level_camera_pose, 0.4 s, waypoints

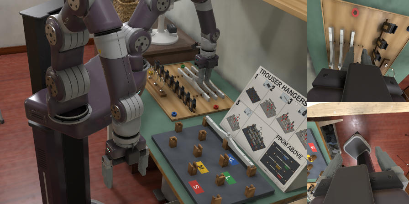R -36 720 761, 0 100 0, -86 0 -52, 94. L 277 819 1512, 0 100 -1, -92 0 -40, 23. Base. Camera 931, 3 53 85, 100 -6 0
R491680440500600500414500448094 L569705628500600499408500460023 B500500500

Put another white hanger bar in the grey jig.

L565715652499600500408500460023
